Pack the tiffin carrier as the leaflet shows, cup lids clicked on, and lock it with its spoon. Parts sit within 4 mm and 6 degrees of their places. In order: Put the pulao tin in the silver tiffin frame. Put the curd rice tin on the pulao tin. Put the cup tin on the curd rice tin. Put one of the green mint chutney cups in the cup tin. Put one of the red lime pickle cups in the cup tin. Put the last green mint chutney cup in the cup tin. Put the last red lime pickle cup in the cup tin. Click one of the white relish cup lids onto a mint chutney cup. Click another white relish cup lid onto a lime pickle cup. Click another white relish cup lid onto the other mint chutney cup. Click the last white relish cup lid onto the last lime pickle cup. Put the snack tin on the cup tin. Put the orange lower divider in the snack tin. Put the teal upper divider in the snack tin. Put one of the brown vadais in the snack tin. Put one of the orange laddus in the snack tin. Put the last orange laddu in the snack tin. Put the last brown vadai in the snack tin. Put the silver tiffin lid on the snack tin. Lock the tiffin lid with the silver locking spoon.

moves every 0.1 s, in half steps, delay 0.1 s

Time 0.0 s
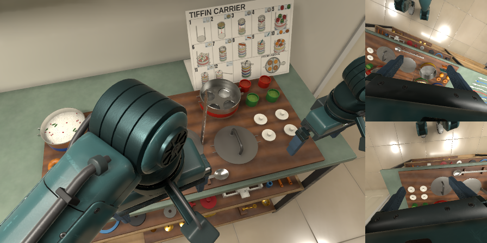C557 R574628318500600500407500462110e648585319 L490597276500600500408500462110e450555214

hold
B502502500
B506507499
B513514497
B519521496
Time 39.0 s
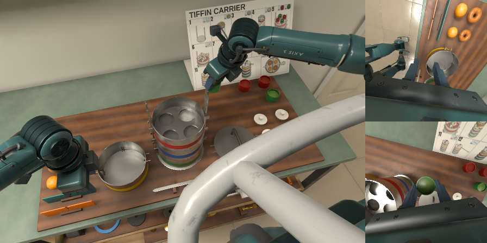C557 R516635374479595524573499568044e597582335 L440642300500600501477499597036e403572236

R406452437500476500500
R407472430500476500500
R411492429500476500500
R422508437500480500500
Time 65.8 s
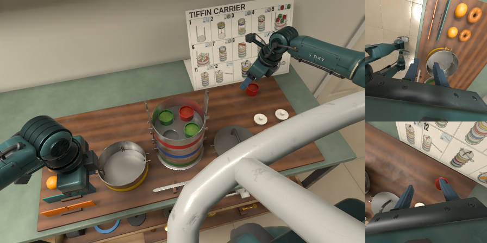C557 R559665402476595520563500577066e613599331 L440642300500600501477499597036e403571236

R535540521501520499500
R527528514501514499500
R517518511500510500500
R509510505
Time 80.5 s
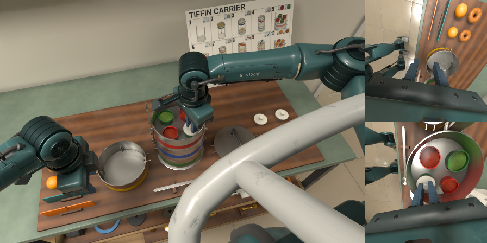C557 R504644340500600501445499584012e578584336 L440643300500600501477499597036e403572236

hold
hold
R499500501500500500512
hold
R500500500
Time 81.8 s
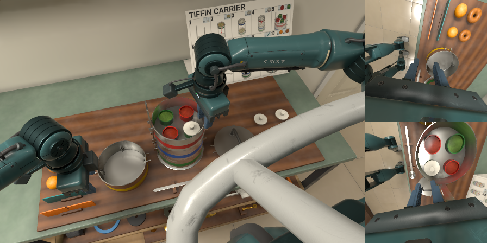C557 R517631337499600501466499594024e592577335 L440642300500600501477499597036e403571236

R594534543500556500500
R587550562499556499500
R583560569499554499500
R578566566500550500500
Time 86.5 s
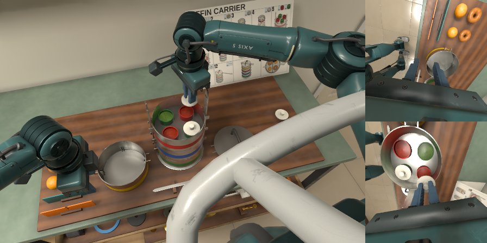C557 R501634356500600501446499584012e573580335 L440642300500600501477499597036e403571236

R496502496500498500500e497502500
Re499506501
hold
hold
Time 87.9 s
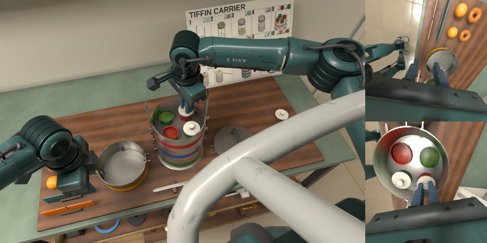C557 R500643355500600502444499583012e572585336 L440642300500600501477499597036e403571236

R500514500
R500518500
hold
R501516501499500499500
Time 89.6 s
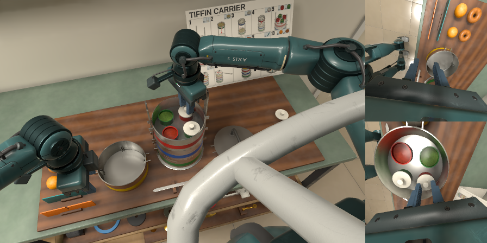C557 R500637355500600501445499583024e572582336 L440642300500600501477499597036e403571236

R542470558500530500500
R568494571500542500500
R590520564500548500510
R601540547500548500500e579512503
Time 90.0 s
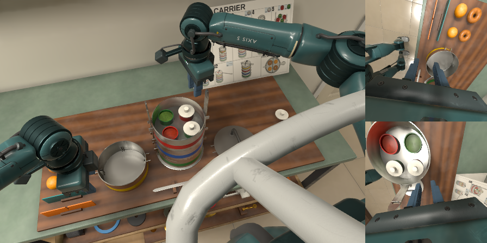C557 R511633368500600501467499595024e581581336 L440642300500600501477499597036e403571236

R604550528500546500500
R607556517500544500500
R605560510500544500500
R604562509500544500500
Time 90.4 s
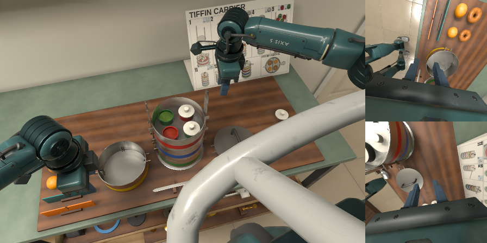C557 R534644374500600501501499600034e600586335 L440642300500600501477499597036e403571236

R604560509500544500500
R605562507500544500500
R602560507500544500500
R604562509500544500500
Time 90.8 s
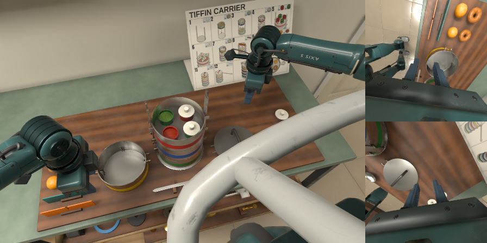C557 R556657375500600501534499594034e617592329 L440642300500600501477499597036e403571236

R604560509500542500500e557518471
R601558509500540500500e548512471
R590552509500538500500
R575544507500532500500
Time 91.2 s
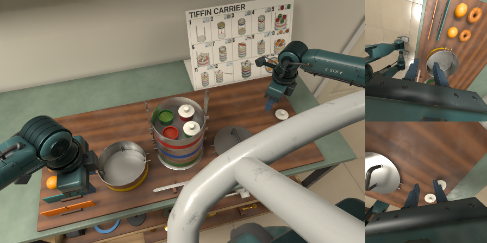C557 R578670377500600501561500579034e627595323 L440642300500600501477499597036e403571236

R555532505500524500500
R540522504501516499500
R523514502501510499500
R510506501500504500500
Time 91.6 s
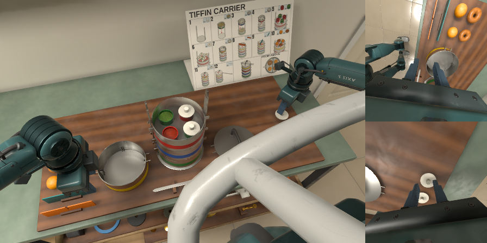C557 R589676378500600501573499568034e631597321 L440642300500600501477499597036e403571236

R501500501
hold
hold
hold
R499514499
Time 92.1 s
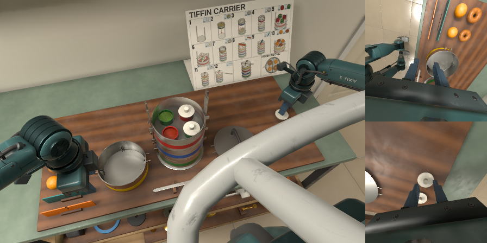C557 R590677378500600501574500567034e631597321 L440642300500600501477499597036e403571236

R499530499500500500491
R500534500
R500526500500500500466
R500514500
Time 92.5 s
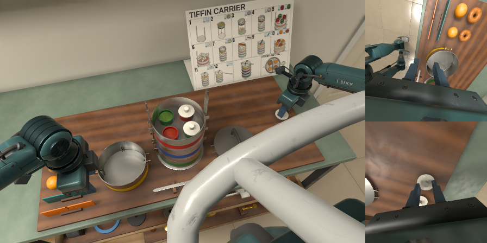C557 R589682378500600501574500567021e629599322 L440642300500600501477499597036e403571236

hold
hold
R500500500
R496484499500498500500
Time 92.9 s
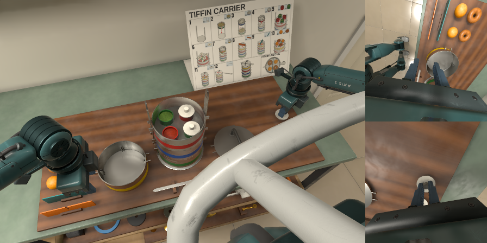C557 R590683378500600501574500567012e629599322 L440642300500600501477499597036e403571236

R486464498500496500500
R463442496500488500500
R439430493500482500500
R419428488499476499500
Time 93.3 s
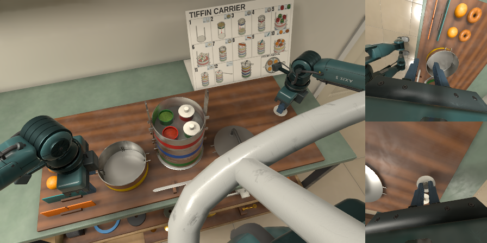C557 R582672377500600501568499573012e628596322 L440642300500600501477499597036e403571236

R409434487499474499500
R403436487500472500500e453472530 Le500500500
R400438487500472500500e445470531
R400438487500472500500e439474531
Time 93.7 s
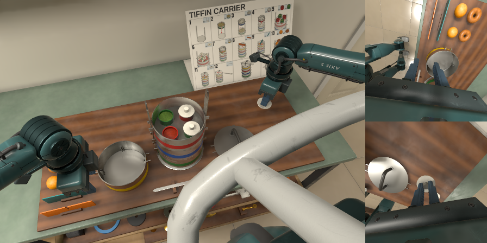C557 R562658374500600501552499585012e619590328 L440642300500600501477499597036e403572236

R400438487499470501500e436476528
R402438488499470501500
R400442487500472500500
R399442486501472501500
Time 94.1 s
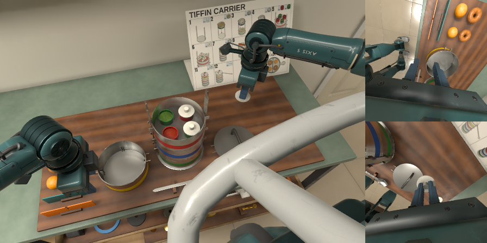C557 R540645372500600501532499595012e604585334 L440642300500600501477499597036e403572236

R399444483500470500500
R397448479500470500500
R397456473500470500500
R395468463501468501500
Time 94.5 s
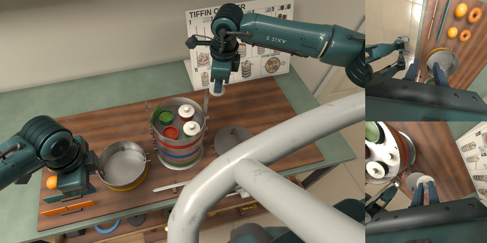C557 R518633367500600501510499599012e586581336 L440642300500600501477499597036e403571236

R395482455501468501500
R400494452500470500500
R406504451500472500500
R422510458499476501500e433500487
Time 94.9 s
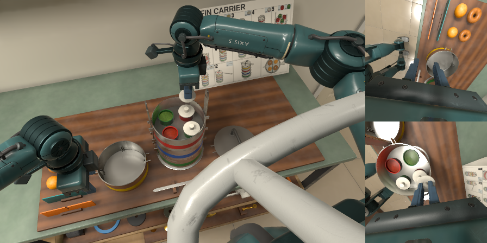C557 R496631357500600501487499599012e567580334 L440642300500600501477499597036e403571236

R438514467499482501500
R455514478501488501500
R471512484501492501500
R486504492
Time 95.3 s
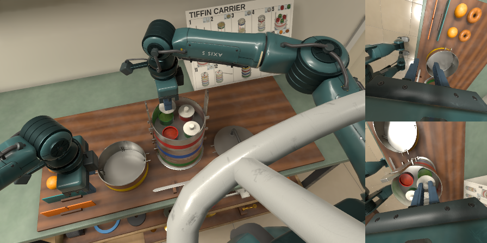C557 R486634352500600501477499597012e558581332 L440642300500600501477499597036e403571236

R496502499500498500500
R500500500
hold
hold
hold
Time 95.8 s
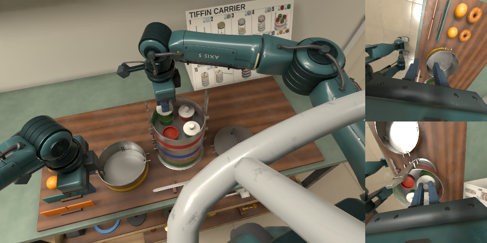C557 R485634351500600501476499597012e557581332 L440642300500600501477499597036e403571236

hold
R501516501
R501530501
R500536500
R499530501
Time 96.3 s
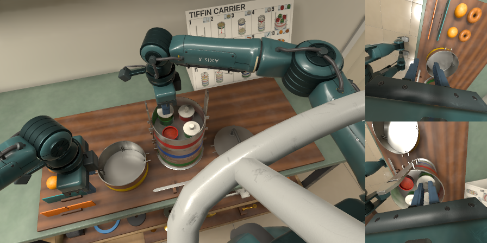C557 R485639351500600501476499597012e558583332 L440642300500600501477499597036e403571236

R500524500
R500520500
R500518500
R500518500
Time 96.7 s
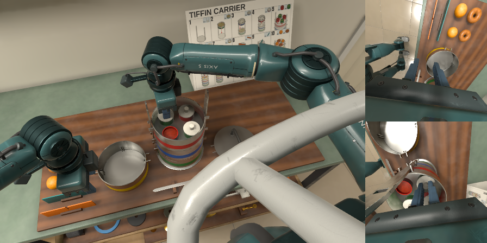C557 R485643351500600501476499597012e558585332 L440642300500600501477499597036e403571236

hold
R500516500499500499500
R500510500
R500504500
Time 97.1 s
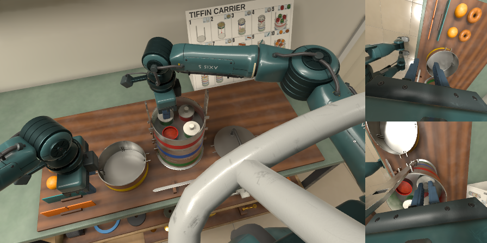C557 R485643351500600501476499597012e557585332 L441642300500600501477499597036e403571236

R500502500
hold
hold
R500502500500500500512
hold
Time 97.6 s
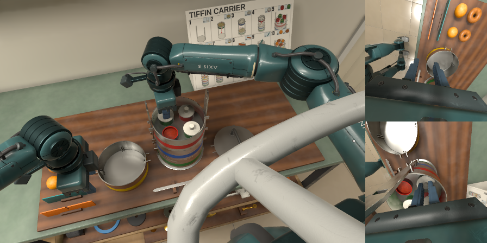C557 R485643351500600501476499597016e557585332 L440642300500600501477499597036e403571236

hold
hold
R500484500
R501454501
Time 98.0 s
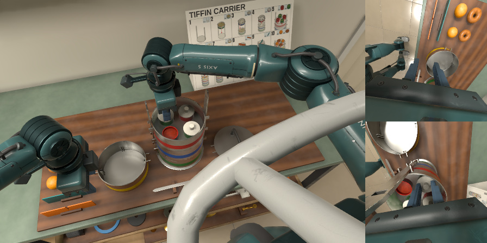C557 R485642351500600501476499597024e557585332 L440642300500600501477499597036e403571236

R517440511500506500500
R542444525500516500500
R568464541500526500500
R589482555500536500500
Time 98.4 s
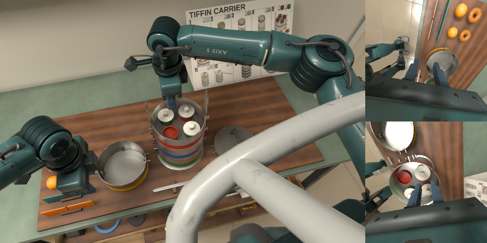C557 R494631356500600501487499599024e565579334 L440642300500600501477499597036e403571236

R603498557499540499510
R611508554499542499500
R613522539500542500500
R613536522500542500500
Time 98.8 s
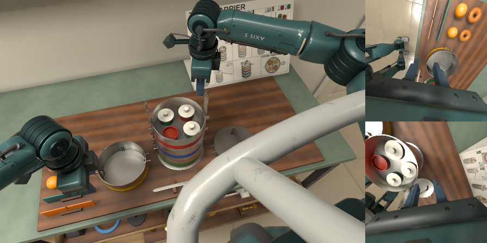C557 R517633367500600501518499598034e585580336 L440642300500600501477499597036e403571236

R611546507500540500500e602512490
R609556497500540500500
R606560492500538500500
R603562489499538499500
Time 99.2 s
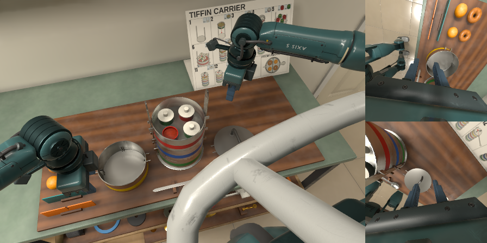C557 R540644367499600501546499589034e606584333 L440642300500600501477499597036e403571236

R604564487499540499500
R604564487500540500500
R606564489500538500500
R606562489500538500500
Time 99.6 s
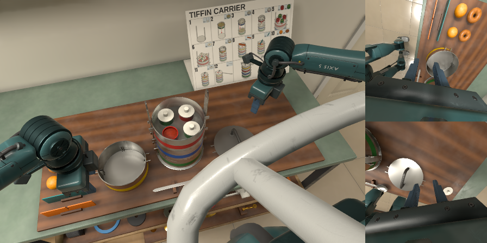C557 R563658364500600501570500571034e625590325 L440642300500600501477499597036e403571236

R603562489499538499500
R600560489499538499500
R590556491501534499500e548512457
R575546493501528499500e535506465
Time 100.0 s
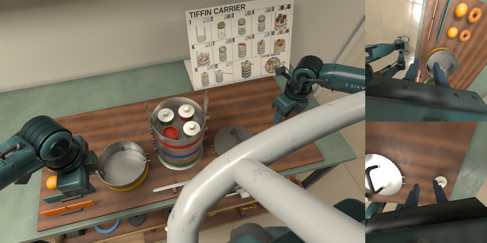C557 R584671362500600500587500550034e637595315 L440642300500600501477499597036e403571236

R556534495500522500500e524506474
R539524496500516500500e518504481
R524514498500510500500
R510506501
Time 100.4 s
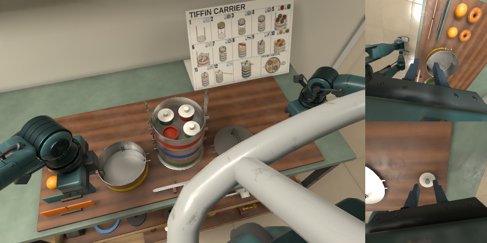C557 R593677361500600501592500538034e641595310 L440642300500600501477499597036e403571236

R503502500
hold
hold
hold
R499514499
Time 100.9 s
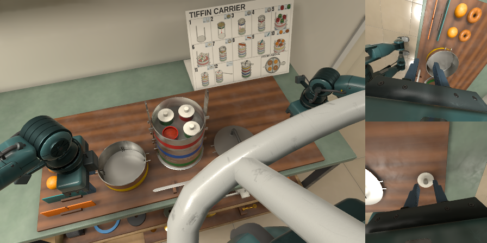C557 R594677361500600500593500538034e642596310 L440642300500600501477499597036e403571236

R499530499500500500491
R499534499
R499526499500498500471
R500514500
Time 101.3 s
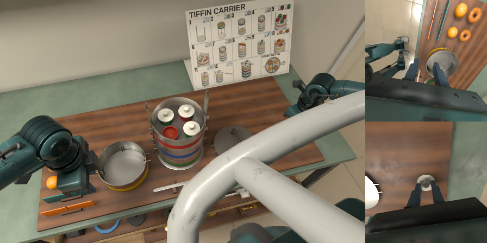C557 R593683361500600500592500538016e640597312 L440642300500600501477499597036e403571236

R500504500500500500500
hold
R500500500
R496484499500498500500
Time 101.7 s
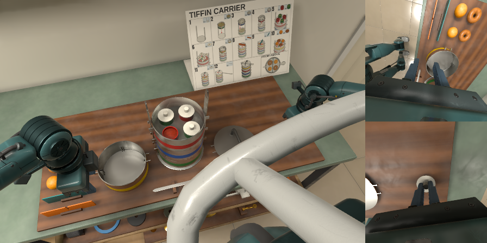C557 R593683361500600500592500538012e640597312 L440642300500600501477499597036e403571236

R487462496500494500500
R466442487500486500500
R443432480500476500500
R421432473499468499500
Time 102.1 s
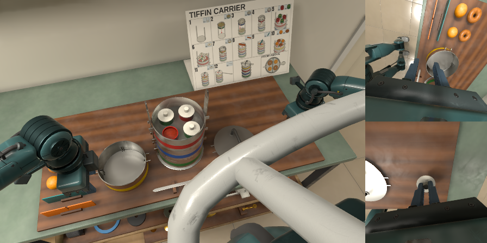C557 R586672358500600501588500548012e640595312 L440642300500600501477499597036e403571236

R410436471499464499500
R405438470500462500500e460476537
R407440468500462500500e456472539
R404442468500462500500e444470543
